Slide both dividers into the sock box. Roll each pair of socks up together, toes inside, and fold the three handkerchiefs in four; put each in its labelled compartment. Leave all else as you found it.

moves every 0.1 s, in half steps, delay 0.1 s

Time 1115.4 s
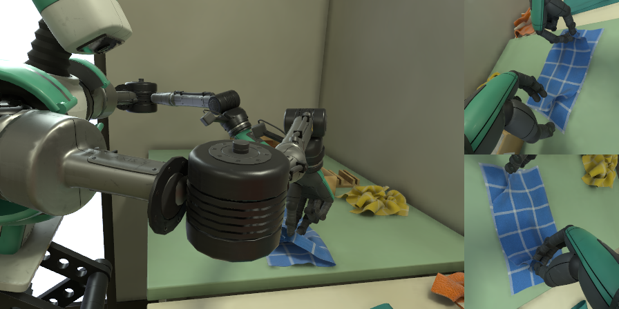C516 R536583416474591469558541570000t515542622i523555624m506556624r490543556l478542551e504535333 L520579463501600499414501551045t514483624i524423626m507424625r490460566l479461560e437536532

R502492501477500518500
R500492503477500518500
R500492500477498518500
R500492500476498519500
R500492500479500519500
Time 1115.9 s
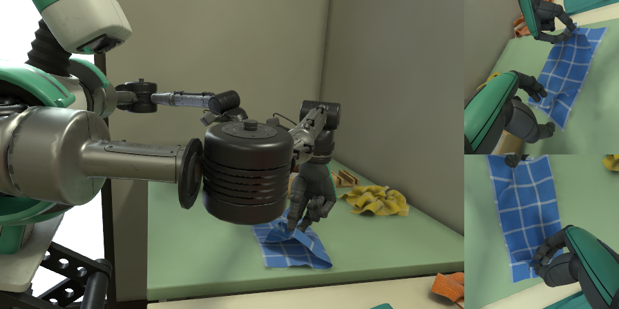C516 R536581415460578452550563560000t515542622i523555624m506556624r490543556l478542551e507532347 L520579463501600499414501551045t514483624i524423626m507424625r490460566l479461560e437536532

R500494503486500512500
hold
hold
hold
R500502497
R495506496498502499500
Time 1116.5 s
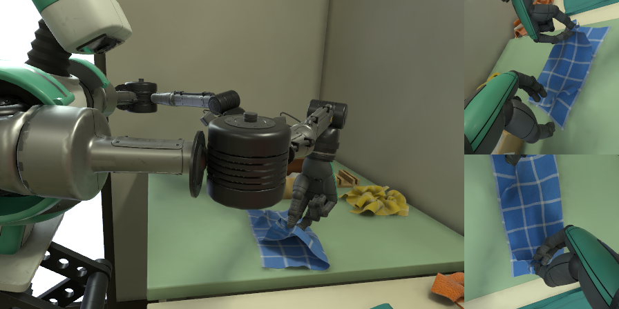C516 R536579415454571446545571555000t515542622i523555624m506556624r490543556l478542551e508532354 L520579463501600499414501551045t514483624i524423626m507424625r490460566l479461560e437536532

R494508495498504499500
R492508494500504500500
R493508492500504500500
R492508494500504500500
R494508495501504498500
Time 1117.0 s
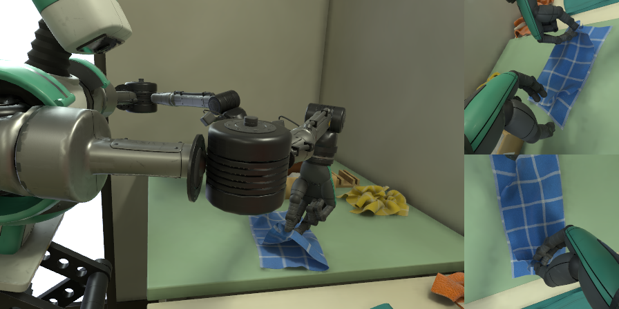C516 R535581414453571447546571553000t515542622i523555624m506556624r490543556l478542551e507533352 L520579463501600499414501551045t514483624i524423626m507424625r490460566l479461560e437536532

R494508495501504498500
R494508495500504500500
R492510494500504500500
R492510494500504500500
R493508492501502498500
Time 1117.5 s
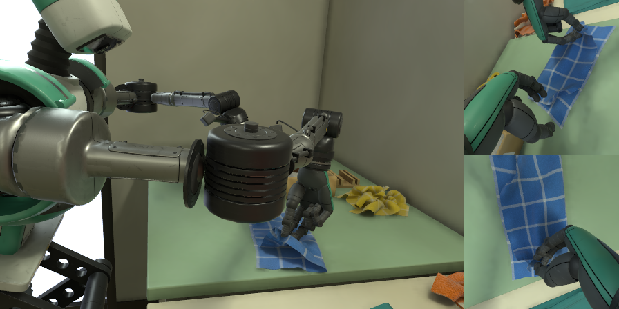C516 R533584413452571448549570552000t515542622i523555624m506556624r490543556l478542551e507534350 L520579463501600499414501551045t514483624i524423626m507424625r490460566l479461560e436536532

R495508494502502497500
R495508494505500496500e497496480
R494508495505500496500
R495506494505500494500
R492508494504500495500
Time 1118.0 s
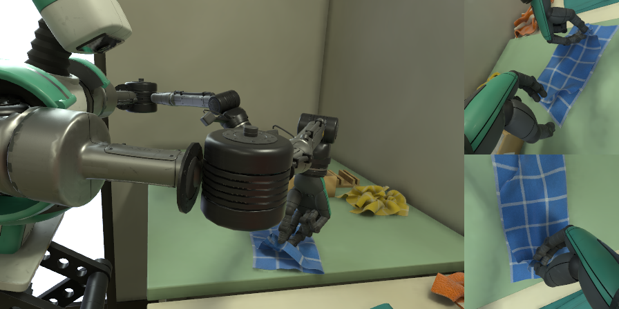C516 R532586411453573451551568553000t515542622i523555624m506556624r490543556l478542551e507534346 L520579463501600499414501551045t514483624i524423626m507424625r490460566l479461560e436536532

R493508492505500496500
R494508495505500496500
hold
R498502499
hold
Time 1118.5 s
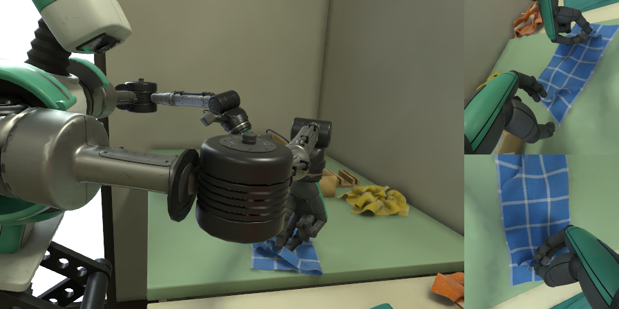C516 R530588410456577454553564555000t515542622i523555624m506556624r490543556l478542551e506535341 L520579463501600499414501551045t514483624i524423626m507424625r490460566l479461560e436536532

hold
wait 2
R498496499t501504499i500497499m500499500r500500501l500500501
R498496499501500498500t500498500i500501500m500501500r500500503l501499503
R498494499t500491502i500506501m500505502r500499505l501498507
R498496499501500498500r500498505l500498504
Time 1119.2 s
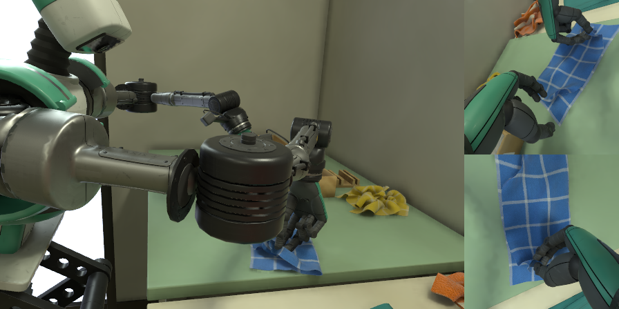C516 R530588410456577454554564555000t515542622i524555624m506556624r490543557l478541552e506535341 L520579463501600499414501551045t514483624i524423626m507424625r490460566l479461560e436536532

R498494499503500500500t500489502i500508501m500507501
R498496499t500495501i500503500m500503500r500500502l500500502
R498496499501500498500t500494500i500505500m500505500r500500502
R498494499502500497500t500498500i500501500m500501500r500500502
R503488502508502493500t500495500i500505500m500505500r500500502l501500502
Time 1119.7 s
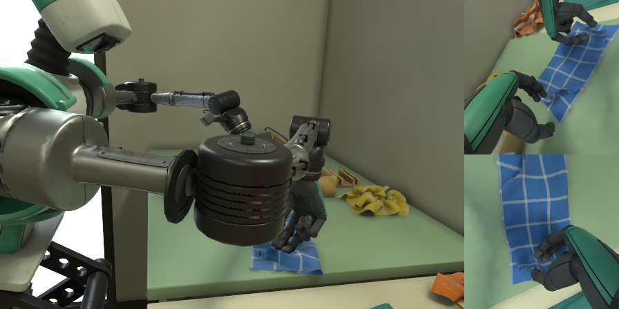C516 R530587410457578455554562556018t515530625i523563625m506564625r490541563l478539558e506535340 L520579463501600499414501551045t514483624i524423626m507424625r490460566l479461560e436536532

R508482506511504488500t500498500i500502500m500502500r500500502
R511478508515504486500t500495500i500505500m500505500
R510476507515506486500t500498500i500502500m500502500r500499501
R509472504513508485500t500496500i500504500m500504500
R510468500515512483500t500498500i500502500m500502500
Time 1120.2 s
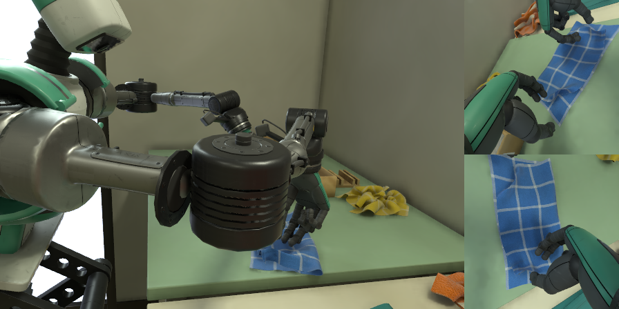C516 R532583412463586464561552560029t515525624i523569625m506569625r490541565l479539559e505534335 L520579463501600499414501551045t514483624i524423626m507424625r490460566l479461560e436536532

R511466498516512482500t500496500i500503500m500503500
R511466496516514482500t500498500
R511468496515514483500t500497500i500503500m500503500
R510470497515512483500
R507480498508508489500t500498500
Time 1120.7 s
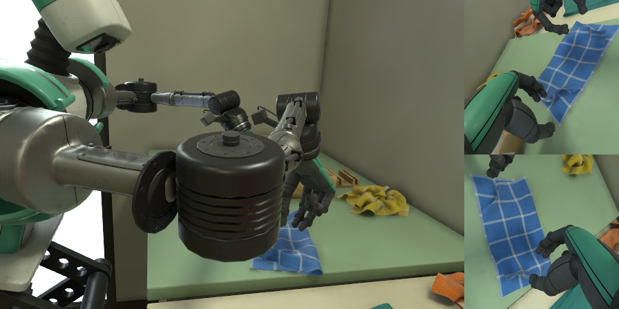C516 R535576412474594479574534558037t515521624i523573625m507573625r490540566l479539560e502532328 L520579463501600499414501551045t514483624i524423626m507424625r490460566l479461560e436536532

hold
R500498500
hold
hold
R490502490503488500500
R479504482503476500500
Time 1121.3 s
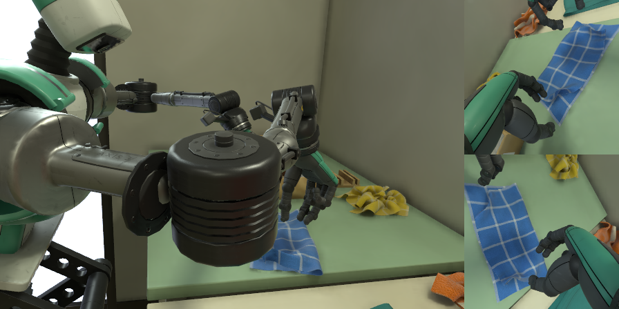C516 R536573412478596483578528557040t515519624i523574625m507574625r490540566l479539560e501531326 L520579463501600499414501551045t514483624i524423626m507424625r490460566l479461560e436536532

R475506474501470498500
R473506475501470498500e482500467
R473506475503470500500
R473506475503470500500
R473506473503470500500
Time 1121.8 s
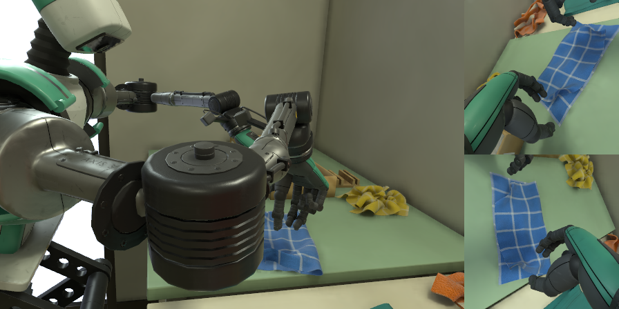C516 R531575406483597480563526574040t515519624i523574625m507574625r490540566l479539559e497532318 L520579463501600499414501551045t514483624i524423626m507424625r490460566l479461560e436536532

R475506474501470498500
R473506475502470501500
R475508477502470501500
R485512484500476500500
R493518492500482500500
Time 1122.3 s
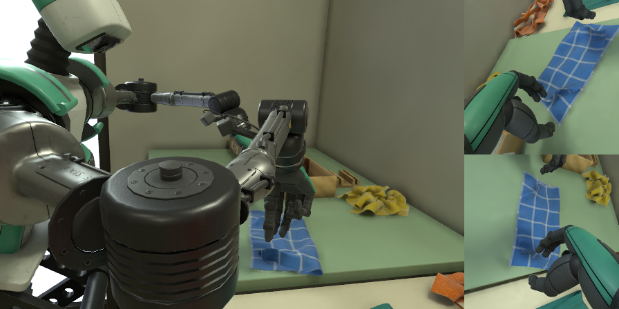C516 R524577400489597478542524588040t515519624i523574625m507574625r490540566l479539560e492534310 L520579463501600499414501551045t514483624i524423626m507424625r490460566l479461560e436536532

R497520500500486500500
R499522502500488500500
R499522502500488500500
R500520500500488500500
R499516504500492500500
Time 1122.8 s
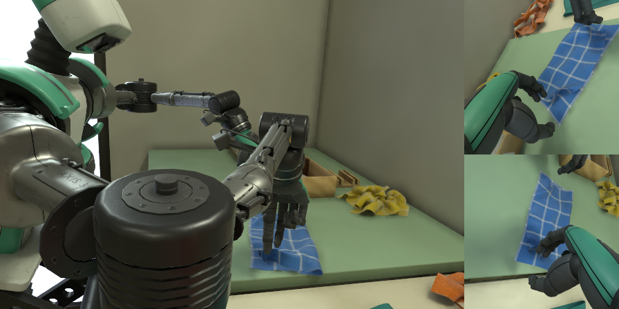C516 R524582399493597477530524592040t515519624i523574625m507574625r490540566l479539559e491536310 L520579463501600499414501551045t514483624i524423626m507424625r490460566l479461560e436536532

R501514508500496500500
R503514512
R505512514
R502510514
R502508514
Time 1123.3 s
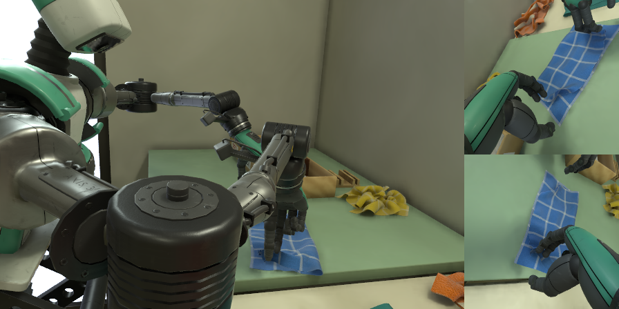C516 R524586401493597476526524593040t515519624i523574625m507574625r490540566l479539559e493538312 L520579463501600499414501551045t514483624i524423626m507424625r490460566l479461560e436536532

R502508514
R504508515e509498512
R502508514e507496510
R502506511
R501504506
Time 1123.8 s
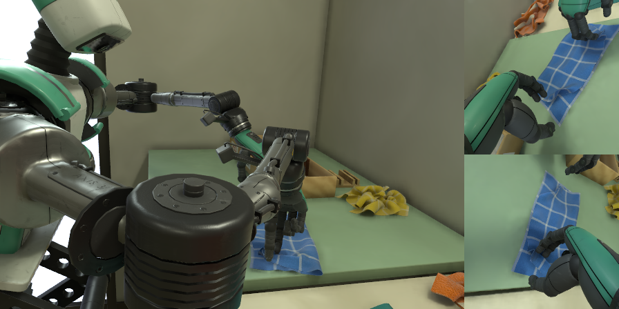C516 R525588405493597476526525593040t515519624i523574625m507574625r490540566l479539560e495538315 L520579463501600499414501551045t514483624i524423626m507424625r490460566l479461560e436536532

R500502503
hold
hold
hold
R498490499
R498482496
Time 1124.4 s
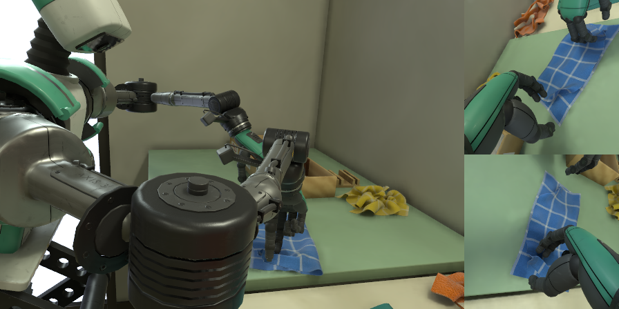C516 R525589406494597476526524593040t515519624i523574625m507574625r490540566l479539560e495538316 L520579463501600499414501551045t514483624i524423626m507424625r490460566l479461560e436536532

R499478494
R499480494
R497484488
R494490481
R494502481
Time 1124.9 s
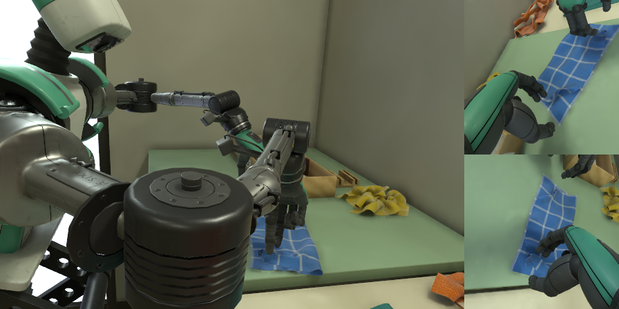C516 R525584404494597477526524593040t515519624i523574625m507574625r490540566l479539560e494537314 L520579463501600499414501551045t514483624i524423626m507424625r490460566l479461560e436536532

R495512486
R497516490
R496516492
R494516488
R491514486
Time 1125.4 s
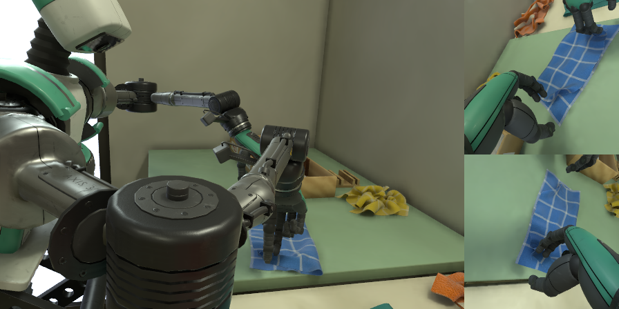C516 R524587401494597476526524593040t515519624i523574625m507574625r490540566l479539560e492538311 L520579463501600499414501551045t514483624i524423626m507424625r490460566l479461560e436536532

R489508484500504500500
R487504488500506500500
R484502488500508500500
R484500488500508500500
R484498488500508500500
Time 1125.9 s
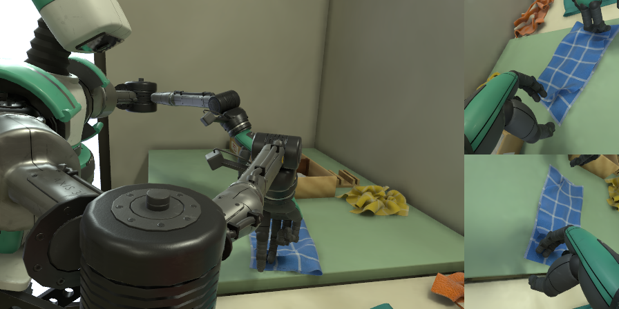C516 R521589397493597477530524592040t515519624i523574625m507574625r490540566l479539560e489538308 L520579463501600499414501551045t514483624i524423626m507424625r490460566l479461560e436536532

R486498489500508500500
R486500489500506500500
R486498489500506500500
R492486494502508501500
R498472499503512500500
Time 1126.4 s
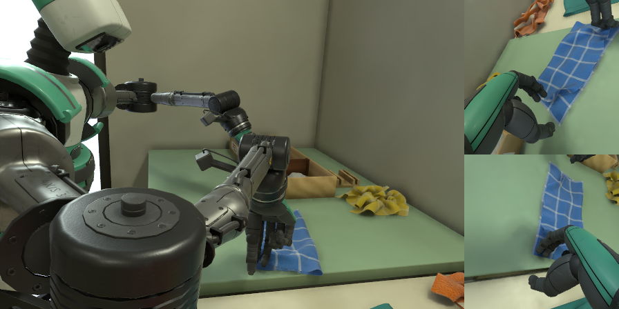C516 R517589395491597478536524590040t515519624i523574625m507574625r490540566l479539560e486538304 L520579463501600499414501551045t514483624i524423626m507424625r490460566l479461560e436536532

R504464501503512500500
R504464501501512498500
R506464502503512500500
R508464503504512498500
R516468502505516496500
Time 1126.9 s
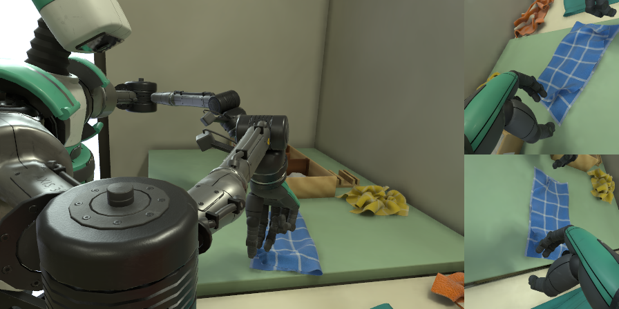C516 R518580395490598481545521587040t515519624i523574625m507574625r490540566l479539560e485536303 L520579463501600499414501551045t514483624i524423626m507424625r490460566l479461560e436536532

R522474504504522495500e505486504
R529476504505526496500
R530476507505524496500
R531476505506524495500
R528476506505524494500
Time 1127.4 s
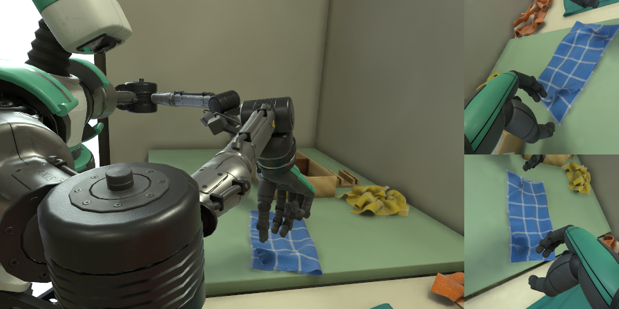C516 R524574397490599488561516578040t515519624i523574625m507574625r490540566l479539560e486533304 L520579463501600499414501551045t514483624i524423626m507424625r490460566l479461560e437536532

R528476506506526495500
R528476506506524495500
R519486504502516497500
R507494500501506498500
hold
